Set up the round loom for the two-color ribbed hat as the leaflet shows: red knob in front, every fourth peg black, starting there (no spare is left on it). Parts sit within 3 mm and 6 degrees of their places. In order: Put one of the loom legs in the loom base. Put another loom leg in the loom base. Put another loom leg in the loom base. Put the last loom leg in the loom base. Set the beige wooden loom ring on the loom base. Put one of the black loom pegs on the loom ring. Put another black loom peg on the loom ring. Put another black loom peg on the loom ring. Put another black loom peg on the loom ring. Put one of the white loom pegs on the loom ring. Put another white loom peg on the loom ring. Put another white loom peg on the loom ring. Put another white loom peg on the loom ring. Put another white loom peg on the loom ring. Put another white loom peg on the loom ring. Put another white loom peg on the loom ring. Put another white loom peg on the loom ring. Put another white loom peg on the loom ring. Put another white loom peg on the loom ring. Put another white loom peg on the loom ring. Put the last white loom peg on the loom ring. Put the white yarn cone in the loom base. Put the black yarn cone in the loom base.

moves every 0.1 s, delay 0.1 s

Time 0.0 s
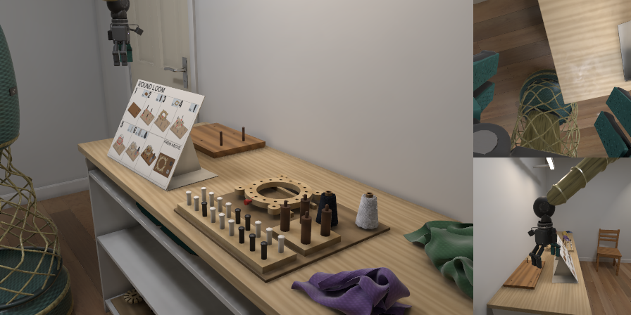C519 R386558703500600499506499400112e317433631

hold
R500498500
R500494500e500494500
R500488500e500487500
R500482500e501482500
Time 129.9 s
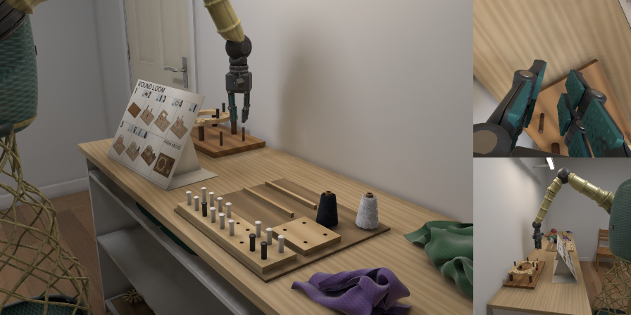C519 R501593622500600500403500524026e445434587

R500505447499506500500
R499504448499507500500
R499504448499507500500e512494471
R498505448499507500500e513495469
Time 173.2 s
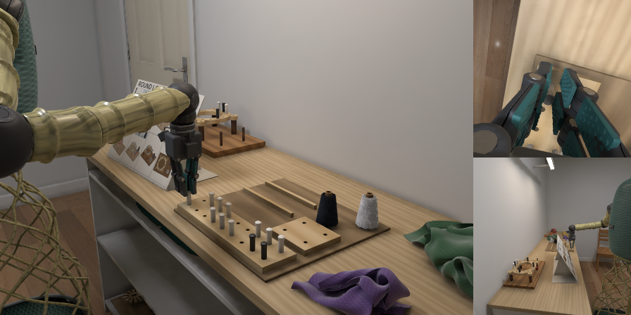C519 R466613519500600500583500556013e405551415

R500486500e500498499
R499478501e501497499
R500470501e503495500
R500459500e505493500
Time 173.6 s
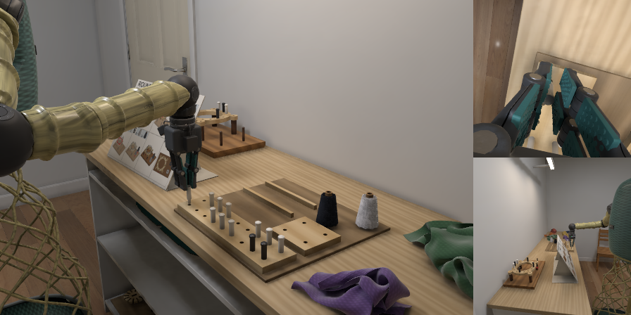C519 R466608519500600501583499556013e405550414

R500450500e508489499
R500446500e514474497
R500445501e516472498
R501445503e519471501
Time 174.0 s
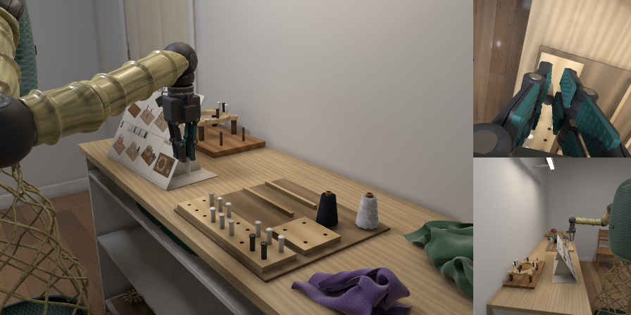C519 R466587519501600501583499556013e408544413

R504447507e524464502
R509454519
R515463531
R520477538
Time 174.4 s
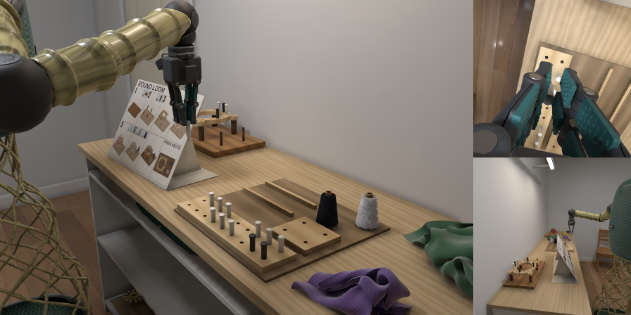C519 R468565523500600501583499556013e419529415

R521491541
R518497542
R516497543
R515497545
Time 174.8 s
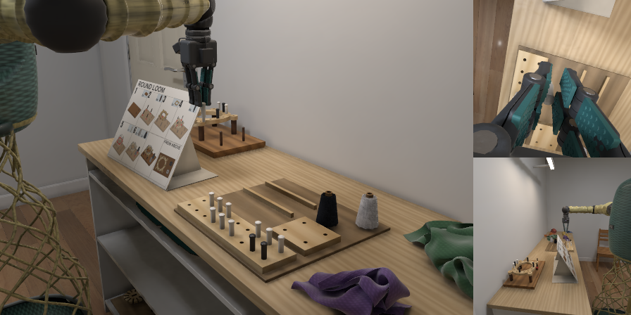C519 R476559540499600499583501556013e439501426

R514497548
R513497550
R511497553
R509497554e527466556
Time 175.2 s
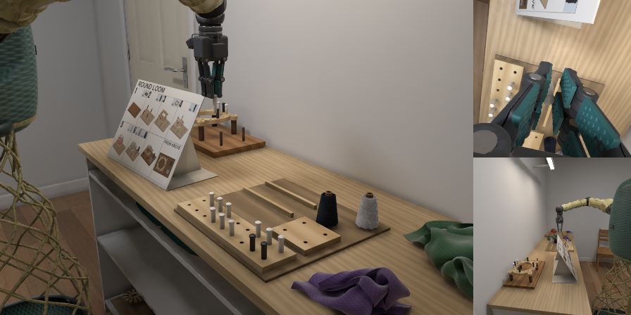C519 R483558560500600499583501556013e454475446

R507497556e525473557
R506498556e522478557
R505498556501500499500e519481558
R504497555e516485557
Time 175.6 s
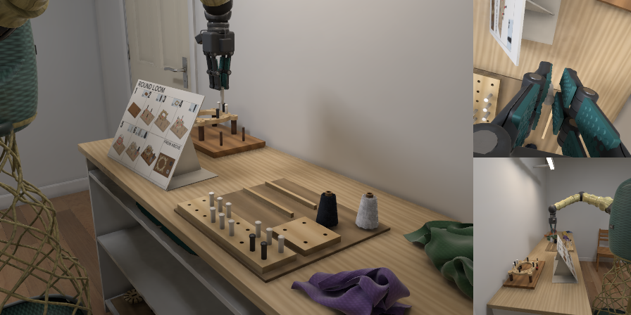C519 R486557584499600499583501556013e466462472

R503497555e513487555
R501497555e511490555
R501497556e507487557
R501497556e504486558
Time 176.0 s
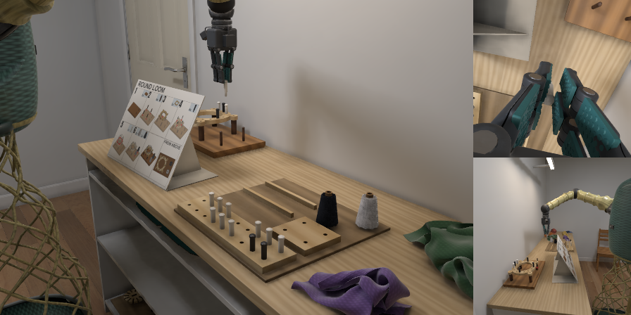C519 R488556608500600499583501556013e472455496

R500498556e503492556
R500498556e502498554
R499498555e500500553
R498497555e499502552
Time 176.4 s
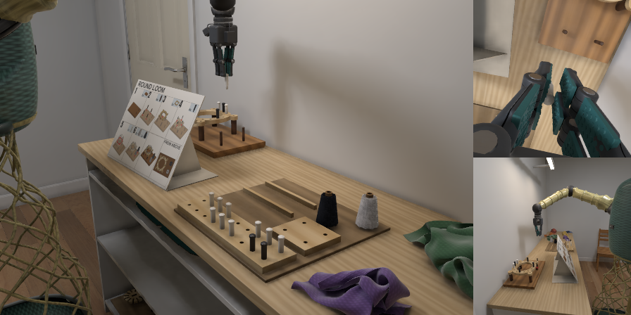C519 R488554632500600499583501556013e474452521

R496497556e497504551
R495498556e495505551
R493498555e493506551
R493497555e491506550
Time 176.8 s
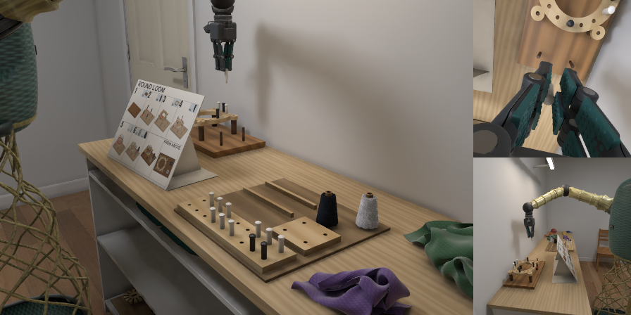C519 R487553656500600500583501556013e473453544

R490498554e489508550
R488498554e487508549
R484498553e485508548
R481498552e484510547
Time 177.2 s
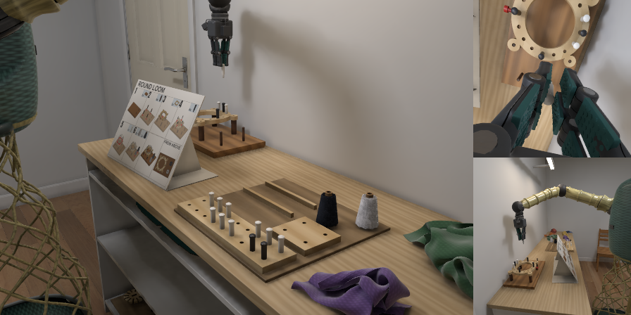C519 R483552680499600500583501556013e469456566

R479504550e483514546
R479512546e482515543
R482528536e486520536
R487542525e492527528
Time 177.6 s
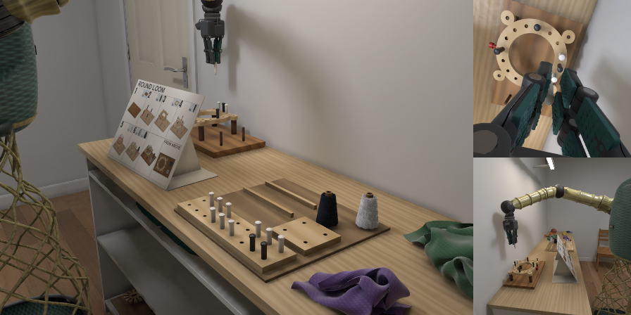C519 R474554702500600500583501556013e461462587

R494551513e497529520
R499550505e500527513
R500539501e502522507
R500526499e503517503
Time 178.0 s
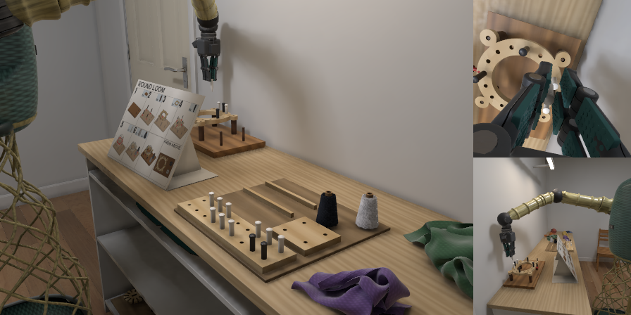C519 R470574709500600500583500556013e459474597

R500513499e502509501
Re500501501
hold
hold
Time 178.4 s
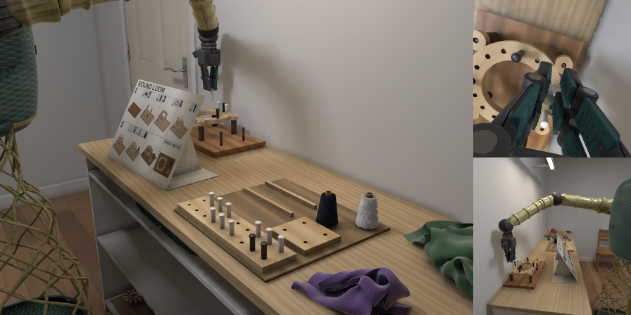C519 R470581709500600500583500556013e460478598

hold
hold
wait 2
R499510499
R498521499
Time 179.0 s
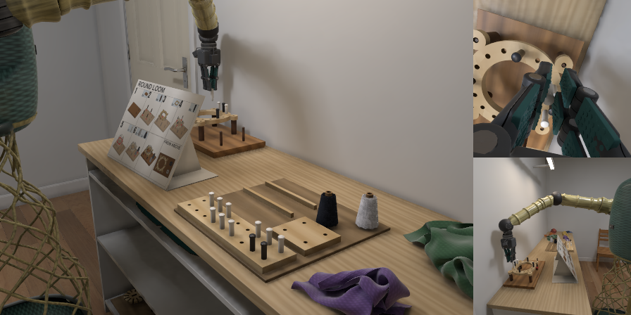C519 R470581709500600500583500556013e459478598

R498524499
R499520500
R500514500e501511502
R500510500
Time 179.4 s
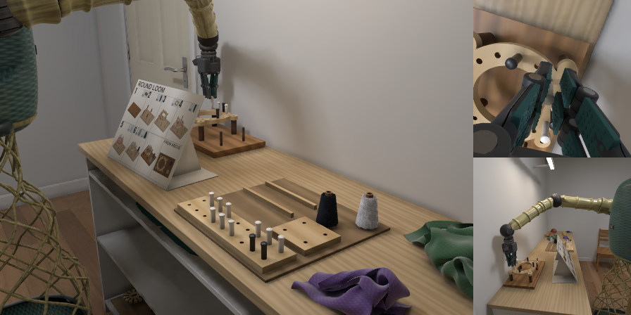C519 R470590709500600500583500556013e459482599

R500509499
R499509500
R499505500
hold
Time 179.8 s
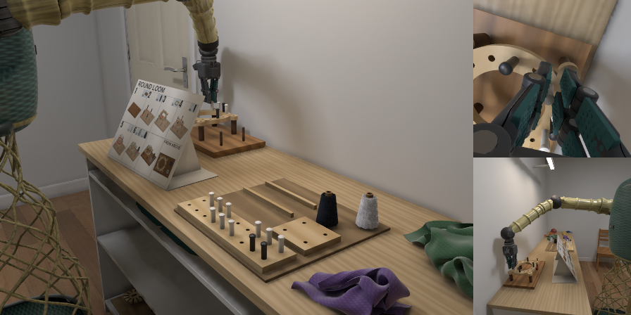C519 R470594709500600501583500556013e460485600

hold
R500501500500500500510
R500501500500500500507
hold
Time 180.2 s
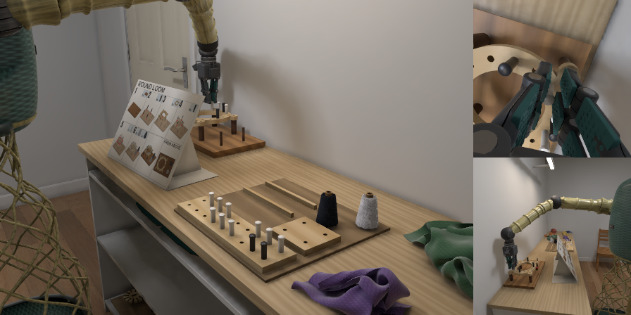C519 R470595709500600500583499556018e459485600

hold
R500494499
R500485499
R505479491
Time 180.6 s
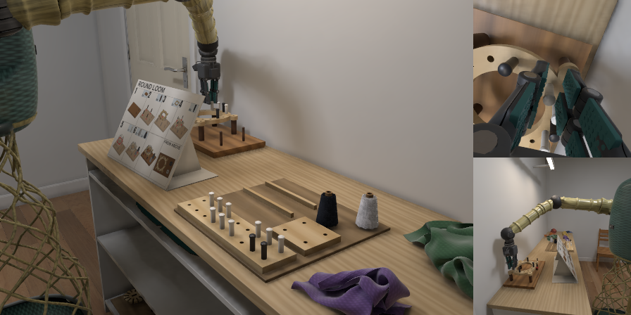C519 R470594709500600500583499556020e459485600

R513481476499501500500e513485476
R522488463500502501506
R525497455500503501500
R524502451500503500500e520488459
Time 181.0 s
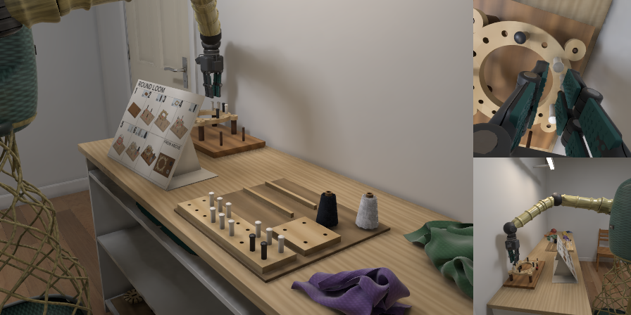C519 R475586699500600500584499555022e464478590

R521502452500503500500e519491458
R519503450499503501500e517492458
R518502449499503501500e515491458
R517503448499502500500e513490457
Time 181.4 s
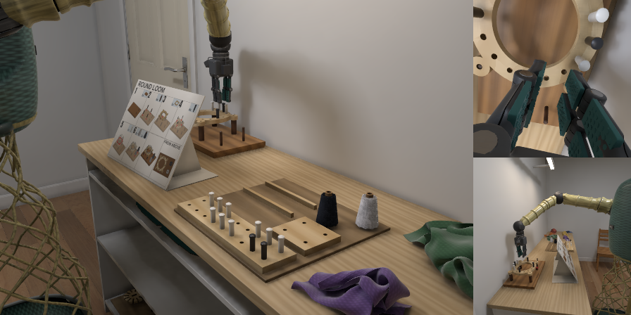C519 R485587678500600501586500551026e472473571

R514503448499502500500e512492455
R512502448500503500500
R511503447500503500500
R510503447499503500500e506493456
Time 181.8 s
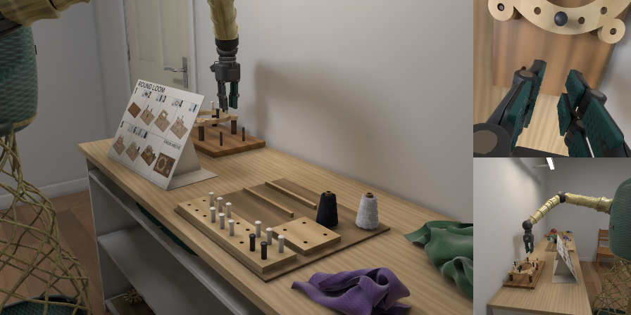C519 R491589655500600501588499547026e477469552

R508503448499503501500e505495455
R507503447499503501500e503494454
R505502447499503500500e502496454
R504503446499503500500
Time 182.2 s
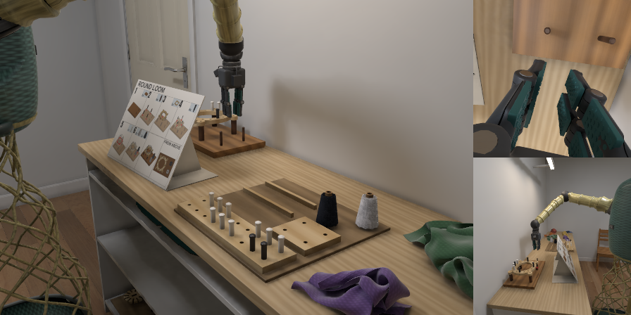C519 R495590631500600501590500543026e479466531

R503503447
R503503447500502500500e496499451
R503503447500503500500e495502449
R503503446499503501500e493502450
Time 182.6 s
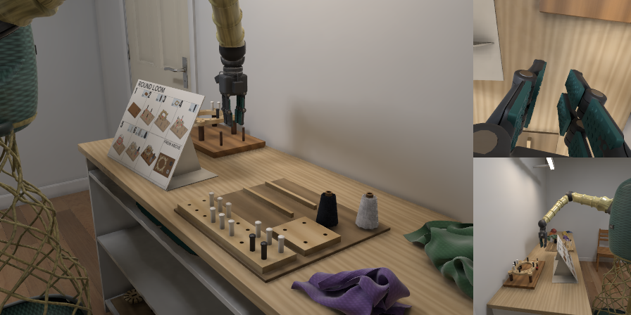C519 R496592607501600501592499540026e478465510

R501503446499503501500e491503451
R500503447499503500500e488503449
R499502447499503500500e486506449
R498502446499503500500e484509448
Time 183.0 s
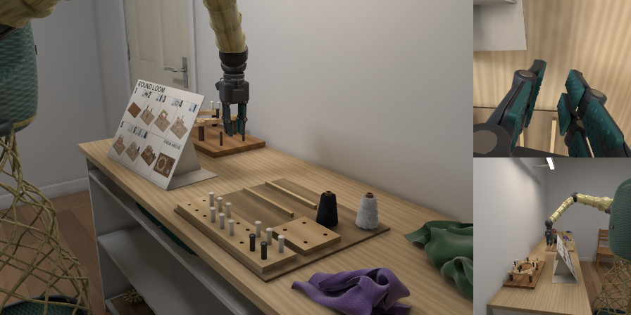C519 R497593583500600501593499536026e474466487

R496503446499503500500e481511447
R495503447499503500500e478514446
R493503447499503500500e474519444
R491502450e471524443
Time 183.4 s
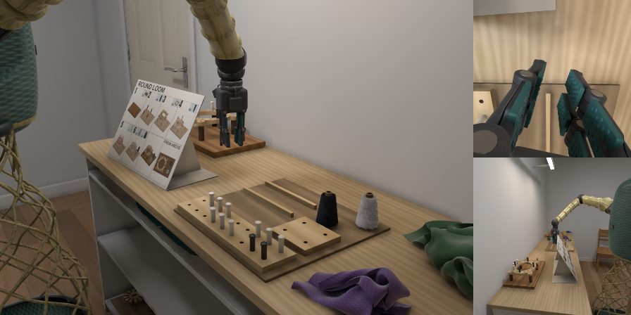C519 R495594560500600501595500531026e465472463

R489502453499502500500e469529446
R489502458499502500500
R490503469499502500500
R491502478
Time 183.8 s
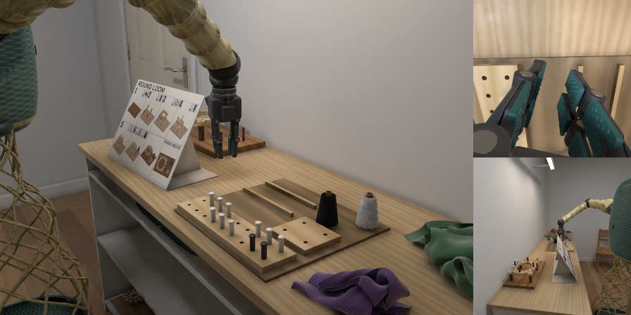C519 R491595539500600501596499528026e450485438

R492501481499501500500
R492501481
R492503480499501500500e469559475
R490512475499502500500e465558479
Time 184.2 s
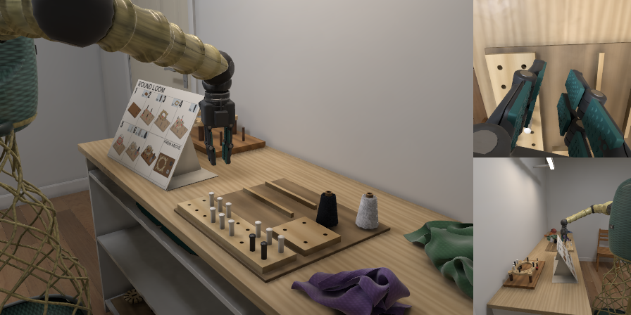C519 R487596529500600501596499527026e437506424

R488520471e460555480
R490523477499501500500e469539487
R494522487
R498515495
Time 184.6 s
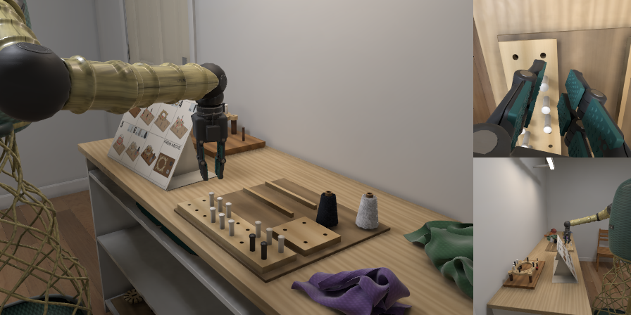C519 R482604519500600501597500525026e421530416

R499507499
hold
hold
hold
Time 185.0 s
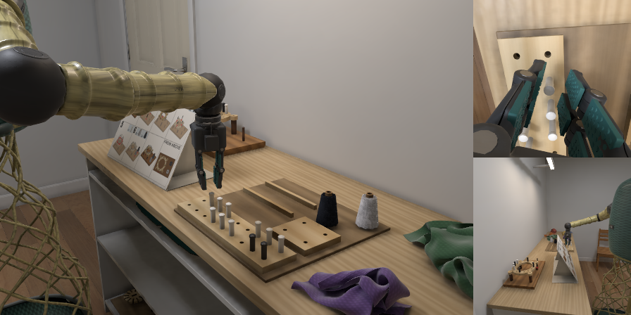C519 R482608517500600500597500525026e420530416

hold
R500500501
hold
R500499501
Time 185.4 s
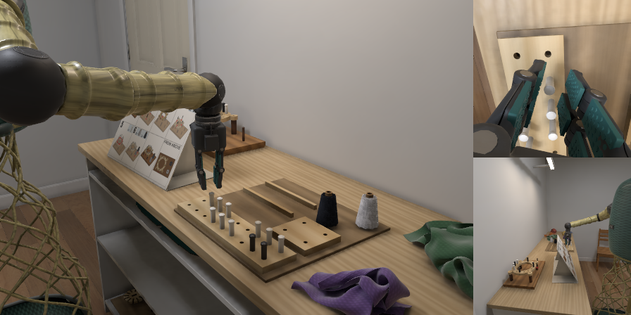C519 R482608517500600500597500525026e421530416

hold
hold
R499500501
R499505501
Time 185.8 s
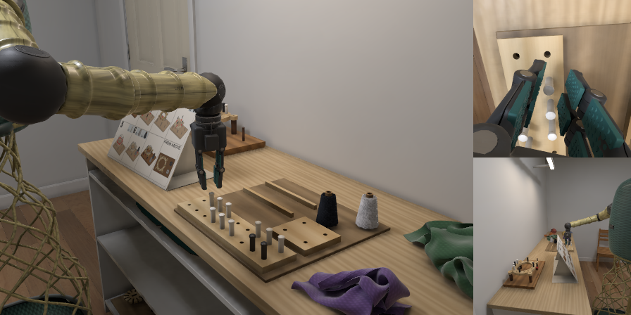C519 R482608518500600500597500525026e421529416

R500511500
R500512500
R500510501
R500506500
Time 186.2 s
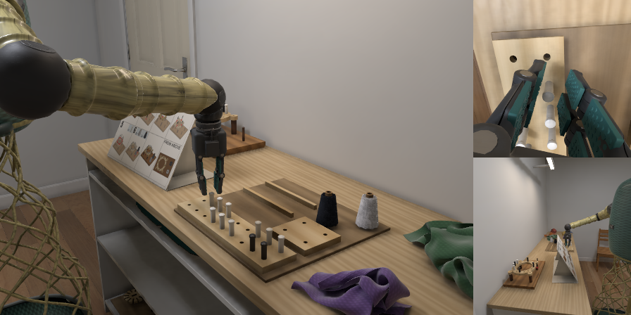C519 R482612518500600500597500525026e422528416

hold
hold
hold
R499499501500501500481
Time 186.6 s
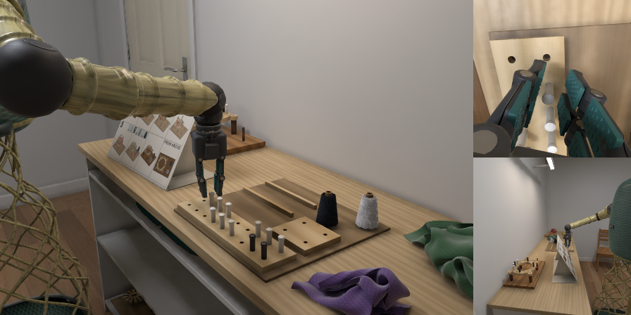C519 R482614518500600500597500525026e423527417

hold
hold
hold
R500499500
R500493500e497504499
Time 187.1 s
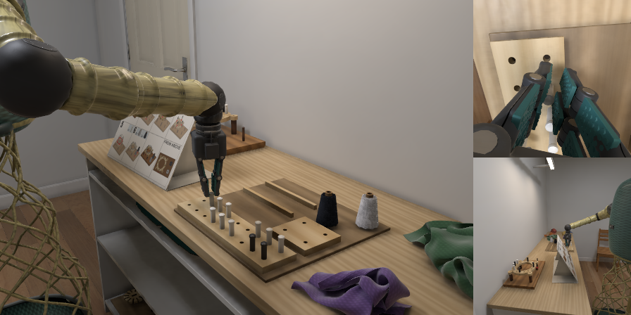C519 R482613518500600500597500524013e423527417

R500487501e496506499
R499479501e495505498
R500471501e495504498
R499461500e494505498
